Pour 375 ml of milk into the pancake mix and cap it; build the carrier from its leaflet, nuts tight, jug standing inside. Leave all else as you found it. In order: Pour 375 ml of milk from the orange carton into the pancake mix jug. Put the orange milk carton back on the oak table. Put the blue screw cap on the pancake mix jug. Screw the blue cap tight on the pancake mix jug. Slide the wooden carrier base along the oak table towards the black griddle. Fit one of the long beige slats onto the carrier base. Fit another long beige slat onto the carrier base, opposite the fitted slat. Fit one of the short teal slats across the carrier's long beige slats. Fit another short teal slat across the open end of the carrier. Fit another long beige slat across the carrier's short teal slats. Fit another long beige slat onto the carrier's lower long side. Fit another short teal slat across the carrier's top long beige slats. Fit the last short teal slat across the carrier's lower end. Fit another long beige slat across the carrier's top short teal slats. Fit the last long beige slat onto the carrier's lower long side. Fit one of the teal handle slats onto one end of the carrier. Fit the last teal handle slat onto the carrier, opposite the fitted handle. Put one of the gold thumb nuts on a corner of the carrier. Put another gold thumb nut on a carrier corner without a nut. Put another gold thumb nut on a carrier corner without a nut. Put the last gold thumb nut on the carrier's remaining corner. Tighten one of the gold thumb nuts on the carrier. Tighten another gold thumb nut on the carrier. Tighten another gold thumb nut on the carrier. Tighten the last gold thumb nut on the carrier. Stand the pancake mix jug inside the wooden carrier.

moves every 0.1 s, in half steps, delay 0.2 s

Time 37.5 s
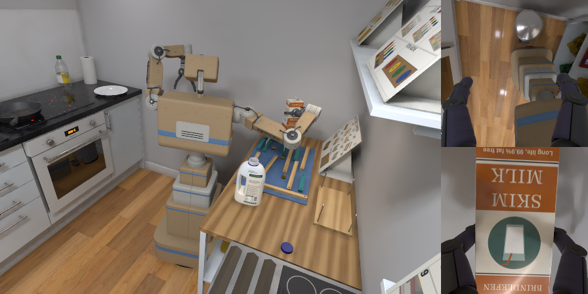C530 R627652642478535591403500476086t500448647i500551647e605652547 L444641691500600500598500482126t500575646i500426647e406576647

hold
R497492497 B500500499
B500500490
B500500474
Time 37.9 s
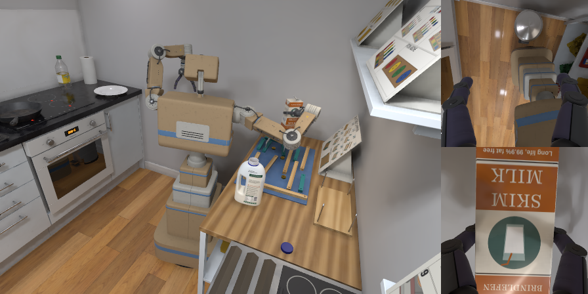C530 R627652642477534591403500476086t500448647i500551647e604653546 L444641691500600500598500482126t500575646i500426647e406576647

B500500456
B500500443
B500500437
B500500437
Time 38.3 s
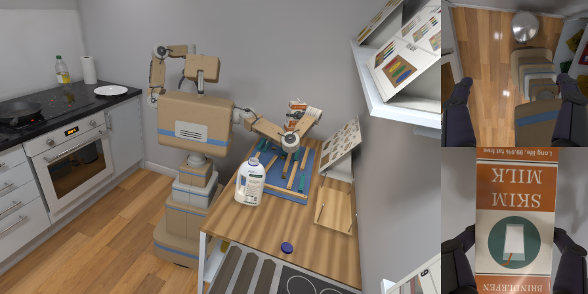C530 R630652628485534593401500484086t500448647i500551647e601652537 L452641693500600500596500474126t500575646i500426647e410576652

B499500446
B499499458
B500499476
hold
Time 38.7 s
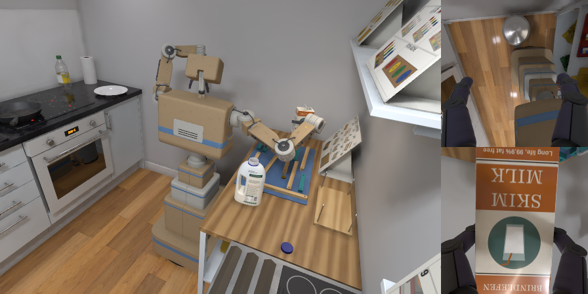C530 R634652602501534594400500501086t500448647i500551647e589652517 L469641696500600500591500458126t500575646i500426647e421576662

hold
hold
hold
hold
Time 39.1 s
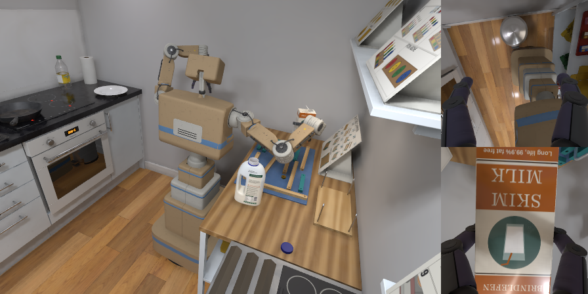C530 R634652598503534594400500504086t500448647i500551647e586652512 L472641696500600500590500456126t500575646i500426647e424576665

hold
hold
R478492479497486497500e494470492
R458492457494472495500e483438480
